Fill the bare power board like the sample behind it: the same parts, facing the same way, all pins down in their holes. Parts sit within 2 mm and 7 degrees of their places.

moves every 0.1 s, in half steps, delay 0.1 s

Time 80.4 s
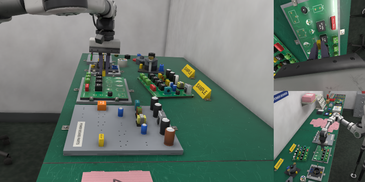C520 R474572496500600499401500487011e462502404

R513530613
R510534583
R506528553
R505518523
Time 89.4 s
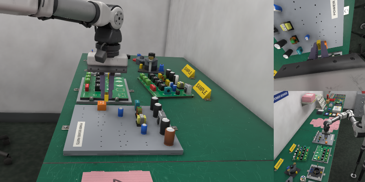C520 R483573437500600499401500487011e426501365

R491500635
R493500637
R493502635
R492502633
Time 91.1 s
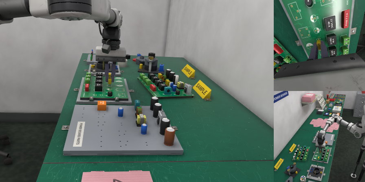C520 R480580494500600499401500487011e464504407

R500510500
R500508500
hold
hold
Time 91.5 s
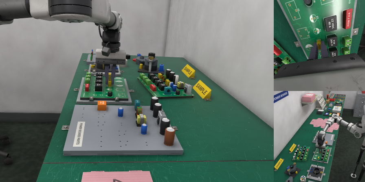C520 R480582494500600500401500487011e464506407

hold
hold
R500500500500500500510
R500500500500500500507
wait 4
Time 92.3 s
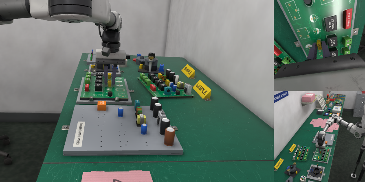C520 R480582494500600500401500487018e464506407

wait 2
R502486499
R501472497
R503470491
R505478477
R511488450
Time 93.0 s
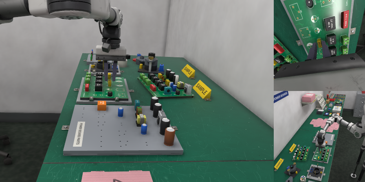C520 R480578494501600500401501487018e463503406

R519494421500500500507
R523500396e451504413
R527500382e441506408
R529500375
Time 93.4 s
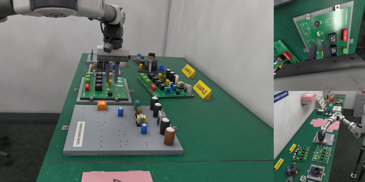C520 R484577479501600500401501487025e457503394

R531500374
R529500375
R527502376
R527502382
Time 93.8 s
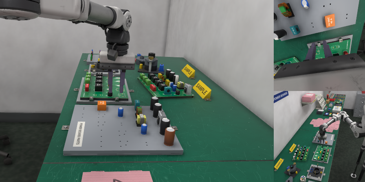C520 R489577454500600500401500487025e443503377

R525506395
R519508422
R511512450
R505508477
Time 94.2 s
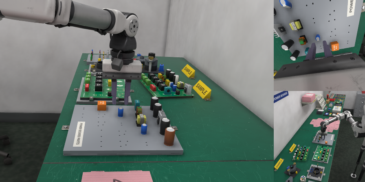C520 R494578433500600500401500487025e432504368

hold
R500500500
hold
R500502500
R500512500
R500522500
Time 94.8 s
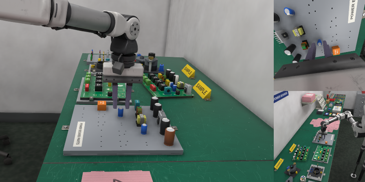C520 R495579430500600499401500487025e431505367

R500524500498500501500
R500516500
R501508502
hold
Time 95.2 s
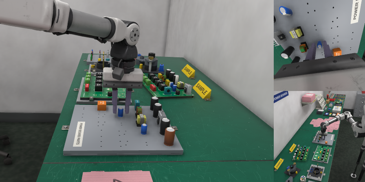C520 R495583429500600499401500487025e432507368

hold
R500500500500500500475
hold
hold
hold
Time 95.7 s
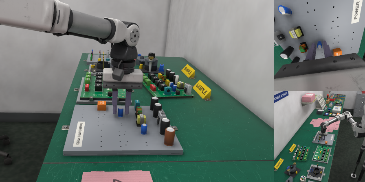C520 R495583430500600499401500487018e432507368

hold
hold
R497484505500496500500
R495468512500490500500
R492452534500472500500
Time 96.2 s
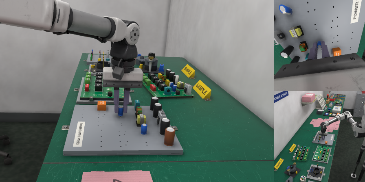C520 R495581430500600499401500485014e432506368

R487448557500452500500
R479464585500432500500
R475484598500418500500
R472498608501410502500
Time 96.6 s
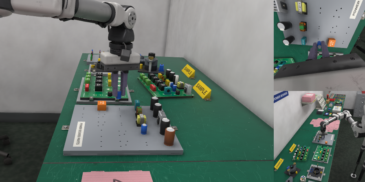C520 R491573443500600499413500450014e436502371

R472500610501408502500
R472500610500408500500
R472502610502410499500
R474510603502414499500
